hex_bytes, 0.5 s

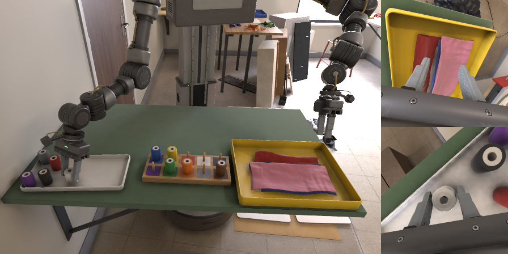R -402 623 634, -17 93 -33, -89 0 45, 41. L 493 526 759, -8 90 -44, -4 -44 -90, 50. Base. Camera 664, 1 55 83, 100 -1 0

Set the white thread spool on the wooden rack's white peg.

8038027FB7FB8037FFB418008008008008008008BB800800800
